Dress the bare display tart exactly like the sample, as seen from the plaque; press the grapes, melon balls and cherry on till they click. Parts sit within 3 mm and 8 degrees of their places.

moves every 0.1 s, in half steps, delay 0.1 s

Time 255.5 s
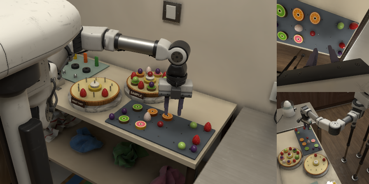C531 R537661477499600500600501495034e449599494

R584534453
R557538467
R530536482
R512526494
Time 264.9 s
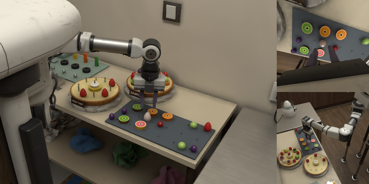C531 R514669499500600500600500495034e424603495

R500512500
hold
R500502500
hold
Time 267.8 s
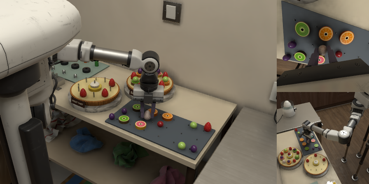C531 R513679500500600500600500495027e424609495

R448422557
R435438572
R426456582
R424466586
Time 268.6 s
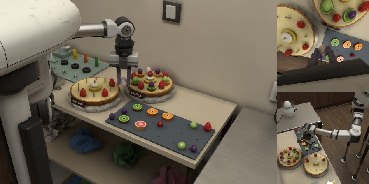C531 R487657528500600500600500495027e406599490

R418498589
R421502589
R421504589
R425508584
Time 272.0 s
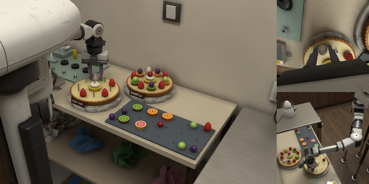C531 R457672561500600500600500495035e402608489

R500478500
R500458500
R501444498
R511446491
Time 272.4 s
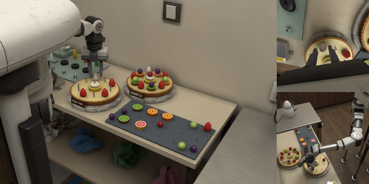C531 R457666561500600500600500495035e402606489

R538460473
R567476456
R587486441
R596492435
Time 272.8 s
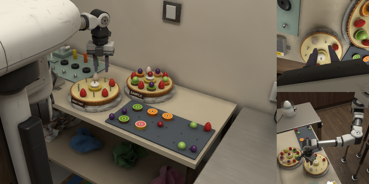C531 R466658555500600500600500495035e403601489

R599496430
R601498431
R600498433
R600500433
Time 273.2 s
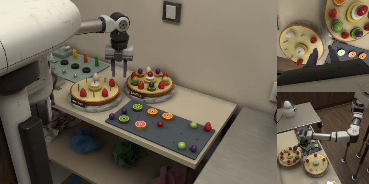C531 R487658541500600500600500495035e410600491

R598500432
R598502432
R598502432
R599502430
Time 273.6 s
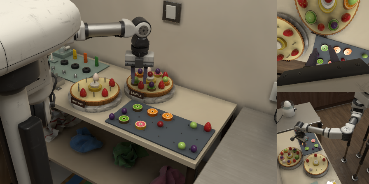C531 R507658527500600500600500495035e422599494

R600502433
R600504433
R598506432
R598508432
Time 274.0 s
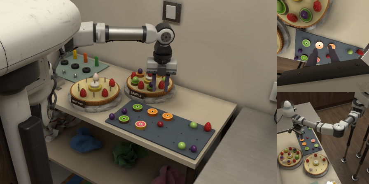C531 R528658514500600500600500495035e438599495

R597508434
R598512432
R598514432
R597518434
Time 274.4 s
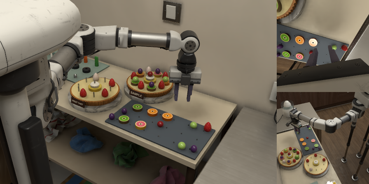C531 R546660502500600500600500495035e456600493

R595524437
R583532443
R560538459
R536538476
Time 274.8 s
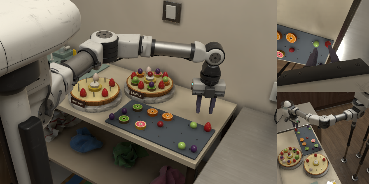C531 R565665489500600500600500495035e475603487

R514528490
R504516498
hold
R500502500
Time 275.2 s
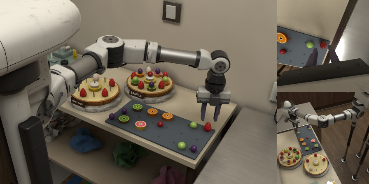C531 R570671486500600500600500495035e480606485

hold
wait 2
R501516498
R501532498
R501546498
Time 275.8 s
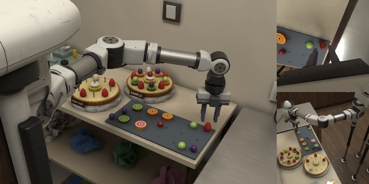C531 R570673486500600500600500495035e480607485

R500546500
R500536500
R500520500
R500508500
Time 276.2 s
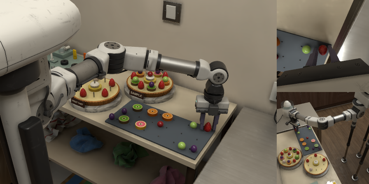C531 R570681486500600500600500495035e481611484

hold
hold
R500498500500500500480
hold
hold
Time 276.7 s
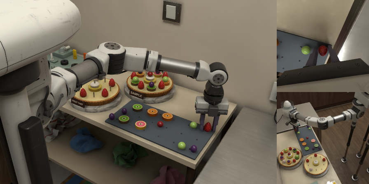C531 R570682486500600500600500495035e481612484

hold
R502502501
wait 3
R502484501
R496462502
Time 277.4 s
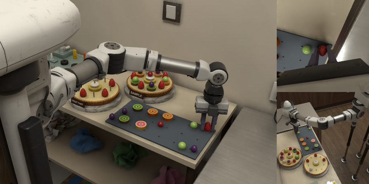C531 R570681486500600500600500495026e481611484

R474436513
R446424526
R424430540
R409446544e410476535
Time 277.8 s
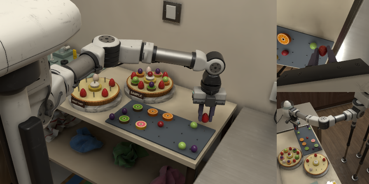C531 R567673487500600500600500495026e475605487

R402462546
R397470550
R396476552
R396480552
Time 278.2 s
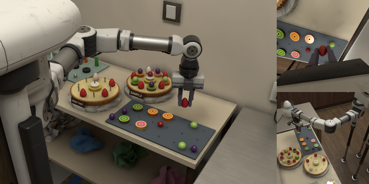C531 R545661497500600500600500495026e455601494

R395484549
R395486549
R394490551
R394492551
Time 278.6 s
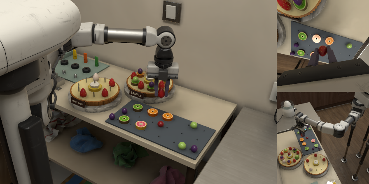C531 R523658507500600500600500495026e434598495

R394494551
R396494552
R395496554
R396498552
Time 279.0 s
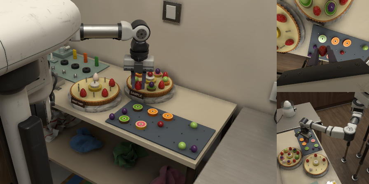C531 R501656518500600500600500495026e415597492

R394498551
R394500551
R393500552
R393502552
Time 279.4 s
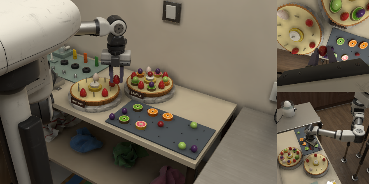C531 R479656528500600500600500495026e399598487

R393502552
R396502552e453510473
R397504550e458516476
R402508546e464512478
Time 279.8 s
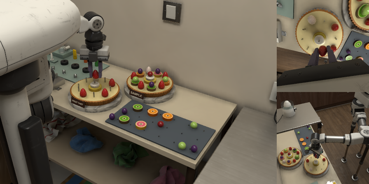C531 R457656538500600500600500495026e388599481

R422512539
R445518527
R473516515
R489514505
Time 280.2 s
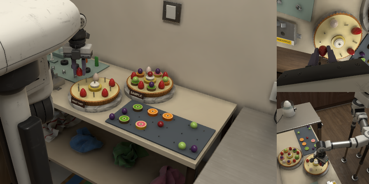C531 R441659546500600500600500495026e382601477

hold
hold
hold
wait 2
R499520497
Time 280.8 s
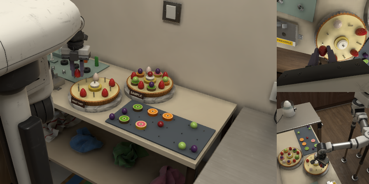C531 R439660546500600500600500495026e382602477

R498538496
R499546497
R500540500
R501532498
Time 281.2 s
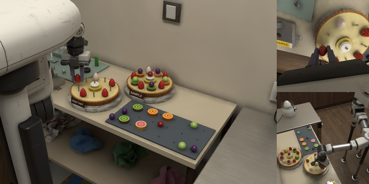C531 R439667546500600500600500495026e381605477

R500522500
hold
R500514500
hold
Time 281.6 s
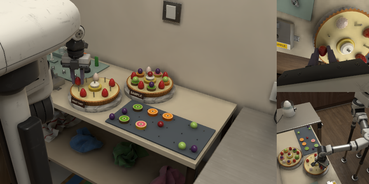C531 R439670546500600501600500495026e381606477

hold
R500496500
R500480500
R500460500
R500452500
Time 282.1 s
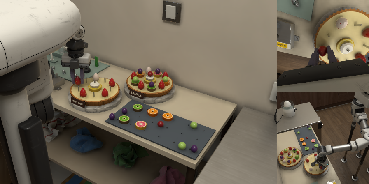C531 R439669546500600500600500495026e381606477

R500462500
R500478500
hold
hold
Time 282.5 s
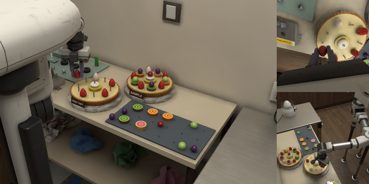C531 R439661546500600500600500495026e381602477

hold
hold
hold
R499520502
R501538503
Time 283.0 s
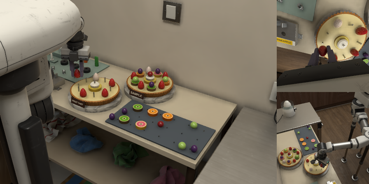C531 R439661546500600500600500495026e381602477

R501548503
R500542500
R498532499
R500520500
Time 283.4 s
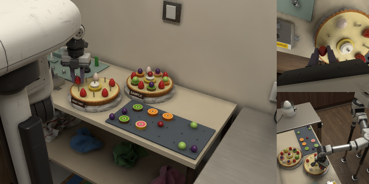C531 R439669546500600500600500495026e382606477

R501512498
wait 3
R500500500500500500500
hold
hold
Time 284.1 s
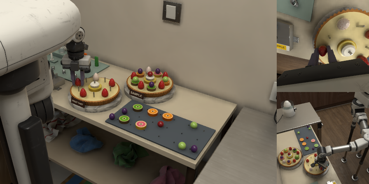C531 R439671547500600501600500495026e382607477

hold
R500498500500500500510
R500498500500500500508
hold
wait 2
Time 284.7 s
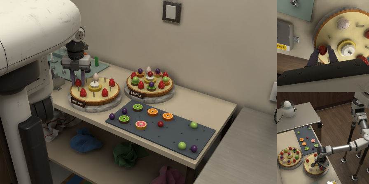C531 R439671547500600501600500495030e382607477

hold
R501496498
R499480497498500499500
R499458497
R501434498
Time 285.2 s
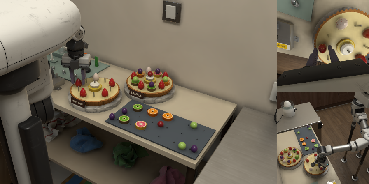C531 R439669546500600500600500495034e381606477

R518424491500500500515
R549432478
R577452466
R593474457
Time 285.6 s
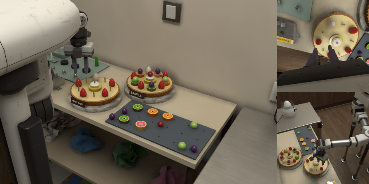C531 R446655543500600500600500495034e383599477

R600486455
R601494453
R601498453
R601502453
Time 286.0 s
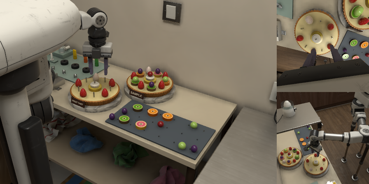C531 R466652534500600500600500495049e391596482

R601504453
R601506453
R601510453
R600514455
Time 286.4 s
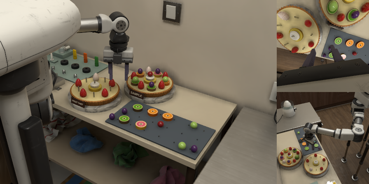C531 R487653525500600500600500495049e403596488

R600520455
R597526455
R593536457
R582548462
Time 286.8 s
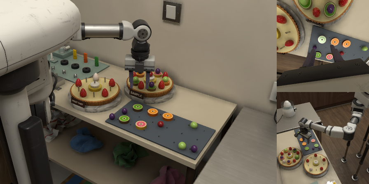C531 R507657516500600500600500495049e418597493

R565556470
R538556480
R516544491
R504528498
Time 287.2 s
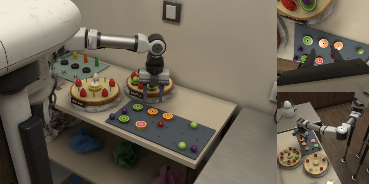C531 R519668511500600500600500495049e430602495

R502514501
R500506500
hold
hold
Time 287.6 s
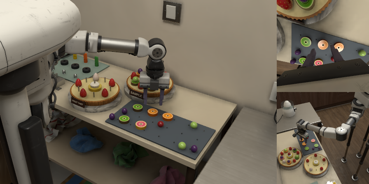C531 R519671511500600500600500495049e431604496

R500500500
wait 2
R501516498
R501532498
R501544498
R500544500
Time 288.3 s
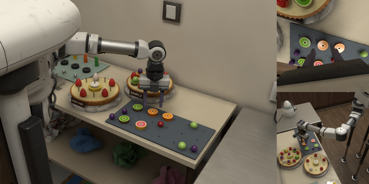C531 R519674511500600500600500495049e431606496

R500536500
R500522500
hold
hold
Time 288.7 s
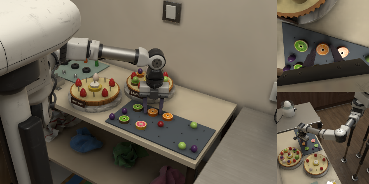C531 R519682511500600500600500495049e431609496

hold
R500500500500500500479
hold
hold
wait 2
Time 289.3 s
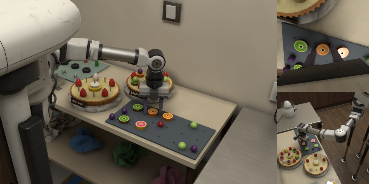C531 R519682511500600500600500495047e431609496

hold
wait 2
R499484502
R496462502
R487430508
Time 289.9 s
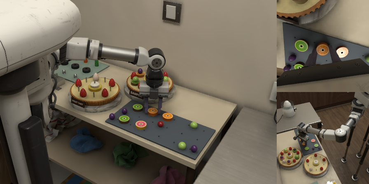C531 R519680511500600500600500495040e431609496

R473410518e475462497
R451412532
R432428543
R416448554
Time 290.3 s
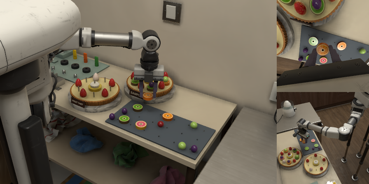C531 R514665514501600500600500495040e425601495

R408464558
R405480560
R405490560
R405498560
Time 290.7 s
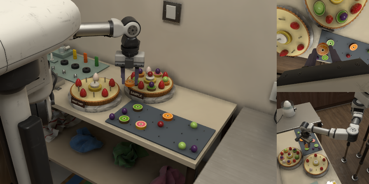C531 R495656525501600500600499495040e411597492

R410504557
R430514544
R453520529
R478520514
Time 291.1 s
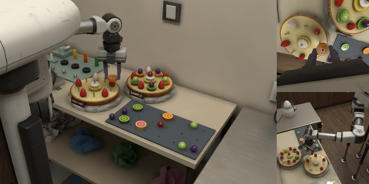C531 R476658536501600500600499495040e401598488

R492516504
hold
hold
hold
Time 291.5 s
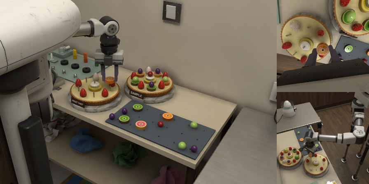C531 R474660538500600500600500495040e399600487

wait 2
R502514501
R501526498
R501534498
R501532498
R500534500
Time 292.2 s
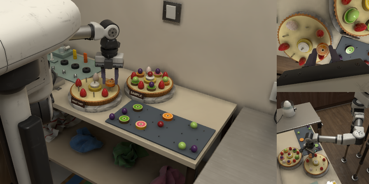C531 R475665537500600500600500495040e399602488

R500536500
R500530500
R500518500
hold
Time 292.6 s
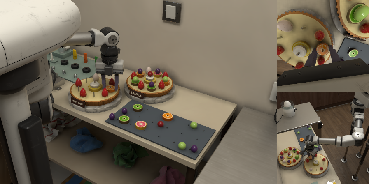C531 R475671537500600500600500495040e400605488

hold
R500502500500500500510
R500502500500500500508
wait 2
R500502500
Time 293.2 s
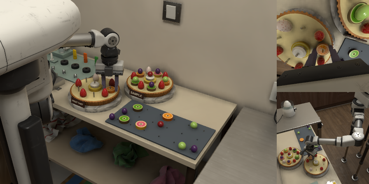C531 R475672537500600500600500495045e400606488

hold
R500498500
R500482500
R504466498
R521454488
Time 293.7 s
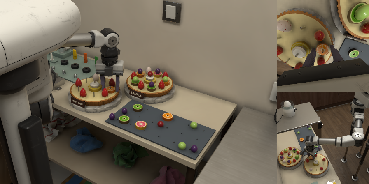C531 R475671537500600500600500495048e400605488

R545454473500502500500
R573466458
R591480446500504500500
R599490442500504500500
